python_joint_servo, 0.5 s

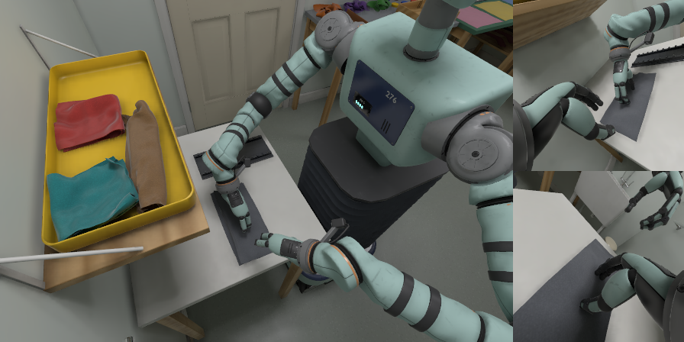R joints 48 19 -38 84 91 -90 -16, 467 15 13, -2 0 -100, -1 100 0, 49, tips 13 8 104, 18 70 105, 3 70 105. L joints 36 70 -40 125 78 -46 40, 435 154 112, -4 -35 -94, -81 56 -17, 40, tips 13 -13 104, 18 -65 105, 3 -66 105. Torso joints 226. Base. Camera 583 335 709, -26 -53 -80, -91 41 3
right.servo_j([0.836, 0.323, -0.657, 1.470, 1.590, -1.563, -0.287])
right.gripper.move(0.049)
right.move_thumb(0.013, 0.008, 0.104)
right.move_index(0.018, 0.070, 0.105)
right.move_middle(0.003, 0.070, 0.105)
left.servo_j([0.632, 1.222, -0.697, 2.183, 1.360, -0.802, 0.696])
left.gripper.move(0.040)
left.move_thumb(0.013, -0.013, 0.104)
left.move_index(0.018, -0.065, 0.105)
left.move_middle(0.003, -0.066, 0.105)
torso.move(0.226)
base.move(0.000, 0.000, 0.000)

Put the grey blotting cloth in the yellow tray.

right.servo_j([0.836, 0.322, -0.659, 1.465, 1.588, -1.563, -0.289])
right.gripper.move(0.034)
right.move_thumb(0.013, 0.016, 0.104)
right.move_index(0.018, 0.061, 0.105)
right.move_middle(0.003, 0.062, 0.105)
left.servo_j([0.633, 1.222, -0.697, 2.182, 1.361, -0.802, 0.695])
